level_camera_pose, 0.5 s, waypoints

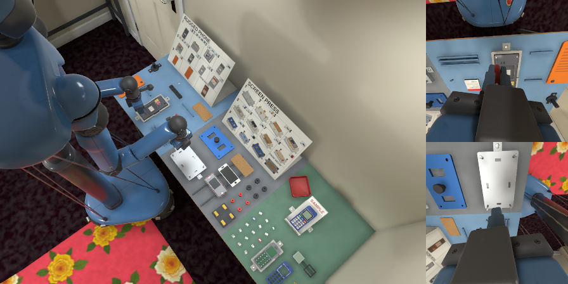R -140 1269 531, 0 100 -1, -68 -1 -73, 0. L -370 1306 749, 0 100 0, -41 0 91, 13. Base. Camera 1407, 0 92 40, 100 0 0
R465817383500600499432499427000 L407826437500600500459500591013 B500500500

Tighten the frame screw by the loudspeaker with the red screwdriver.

L408826437500600500401500512000
